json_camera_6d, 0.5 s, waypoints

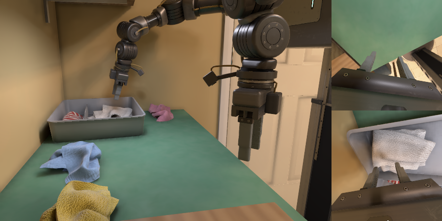R -228 -72 1097, -30 86 40, 31 49 -81, 46. L 165 74 473, 0 97 23, 57 -19 80, 59. Base. Camera 301, 0 -97 -24
{"right": {"position": [-0.228, -0.072, 1.097], "rotation": [0.900, 0.121, 0.418, 0.312, 0.489, -0.814], "gripper": 0.046}, "left": {"position": [0.165, 0.074, 0.473], "rotation": [-0.823, -0.133, 0.553, 0.568, -0.190, 0.800], "gripper": 0.059}, "base": [0.000, 0.000, 0.000]}

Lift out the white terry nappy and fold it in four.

{"right": {"position": [-0.237, -0.047, 1.148], "rotation": [0.925, 0.194, 0.327, 0.239, 0.373, -0.897], "gripper": 0.046}, "left": {"position": [0.165, 0.074, 0.472], "rotation": [-0.825, -0.132, 0.549, 0.565, -0.191, 0.803], "gripper": 0.059}, "base": [0.000, 0.000, 0.000]}
